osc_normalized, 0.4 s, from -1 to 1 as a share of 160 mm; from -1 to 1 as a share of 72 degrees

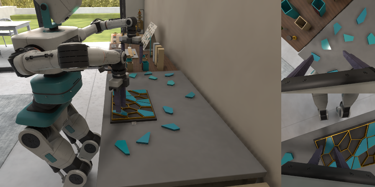R 397 -103 56, 0 0 -100, 26 97 0, 47. L 390 421 141, 0 -1 -100, 93 -37 0, 128. Base. Camera 573 -956 568, -8 89 -45, 100 9 0

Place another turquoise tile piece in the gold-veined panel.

[0.329, -0.466, 0.034, 0.002, -0.001, 0.383, 0.08, 0.000, 0.000, 0.000, 0.000, 0.000, 0.000, -1.00, 0.000, 0.000, 0.000]
